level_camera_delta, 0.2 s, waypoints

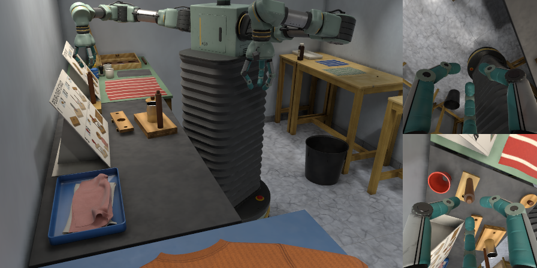R -553 382 1636, 0 100 0, 99 0 12, 39, tips 0 -28 146, 24 14 146, -24 14 147. L 192 337 1126, 0 100 0, -98 0 -21, 36, tips 0 26 147, 23 -14 147, -22 -13 147. Base. Camera 607, 0 42 91, 100 1 0

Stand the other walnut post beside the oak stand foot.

R500528496500499500499t500500500i500500500m500500500 L500500500500500500499i500500500m500500500 B500500500
